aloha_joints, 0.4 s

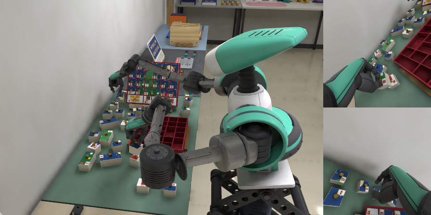R joints 70 44 -27 55 40 -67 6, 693 -498 110, 4 -7 -100, 97 -23 5, 10, tips 15 29 124, 15 64 125, 6 44 74, -10 40 66, -22 39 59. L joints 97 33 -87 121 50 -83 73, 470 -11 122, 5 3 -100, -96 27 -4, 1, tips 15 -36 125, 16 -60 125, 6 -44 68, -10 -41 61, -21 -40 55. Torso joints 198. Base. Camera 214 1015 826, 13 -88 -46, -99 -15 0
[1.697, 0.567, -1.513, 2.108, 0.880, -1.447, 1.278, 0.01, 0.015, -0.036, 0.125, 0.016, -0.060, 0.125, 0.006, -0.044, 0.068, -0.010, -0.041, 0.061, -0.021, -0.040, 0.055, 1.222, 0.763, -0.473, 0.968, 0.704, -1.176, 0.100, 0.10, 0.015, 0.029, 0.124, 0.015, 0.064, 0.125, 0.006, 0.044, 0.074, -0.010, 0.040, 0.066, -0.022, 0.039, 0.059, 0.198, 0.000, 0.000, 0.000]

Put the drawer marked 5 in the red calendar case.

[1.699, 0.497, -1.536, 2.078, 0.963, -1.120, 0.841, 0.00, 0.015, -0.041, 0.124, 0.017, -0.055, 0.124, 0.006, -0.044, 0.068, -0.010, -0.040, 0.061, -0.021, -0.040, 0.055, 1.397, 0.624, -0.486, 0.578, 0.758, -1.097, -0.120, 0.11, 0.015, 0.030, 0.125, 0.015, 0.065, 0.125, 0.006, 0.044, 0.074, -0.010, 0.040, 0.066, -0.021, 0.039, 0.060, 0.199, 0.000, 0.000, 0.000]
